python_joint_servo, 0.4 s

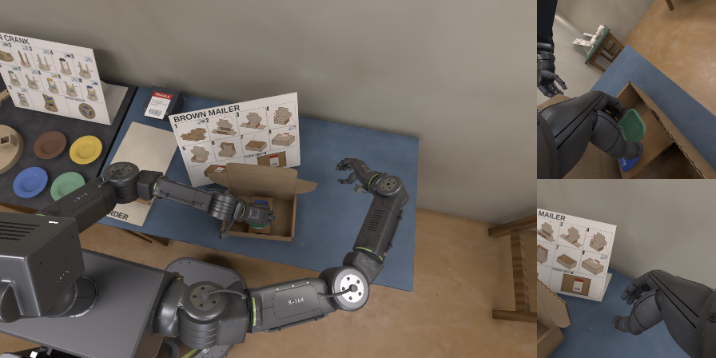R joints 50 66 -49 57 123 -64 -33, 548 -461 191, -7 50 -86, 97 25 7, 28, tips 13 19 104, 18 60 105, 4 60 105, -10 60 103, -23 62 92. L joints 57 -6 -89 89 41 -59 14, 357 -240 102, 13 3 -99, -15 99 0, 47, tips 13 -10 104, 17 -70 105, 3 -70 105, -11 -68 103, -24 -66 92. Torso joints 783. Base. Camera 133 -323 1098, 35 8 -93, 25 -97 1
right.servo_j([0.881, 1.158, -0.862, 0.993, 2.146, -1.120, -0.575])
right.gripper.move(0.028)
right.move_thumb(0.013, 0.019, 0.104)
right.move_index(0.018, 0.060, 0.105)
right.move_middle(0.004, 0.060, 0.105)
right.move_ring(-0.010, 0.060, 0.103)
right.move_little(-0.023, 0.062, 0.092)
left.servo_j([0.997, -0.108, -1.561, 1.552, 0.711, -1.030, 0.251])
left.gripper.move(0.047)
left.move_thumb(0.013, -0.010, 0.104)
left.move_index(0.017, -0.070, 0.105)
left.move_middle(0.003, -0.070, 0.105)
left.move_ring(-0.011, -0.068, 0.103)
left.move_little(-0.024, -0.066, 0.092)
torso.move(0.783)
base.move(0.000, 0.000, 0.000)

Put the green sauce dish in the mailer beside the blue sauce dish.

right.servo_j([0.881, 1.157, -0.862, 0.990, 2.147, -1.121, -0.577])
right.move_thumb(0.013, 0.020, 0.105)
right.move_middle(0.003, 0.060, 0.105)
left.servo_j([0.946, -0.110, -1.595, 1.475, 0.676, -0.951, 0.223])
left.gripper.move(0.032)
left.move_thumb(0.012, -0.019, 0.104)
left.move_index(0.017, -0.066, 0.105)
left.move_middle(0.003, -0.068, 0.105)
left.move_ring(-0.010, -0.067, 0.102)
left.move_little(-0.023, -0.067, 0.092)
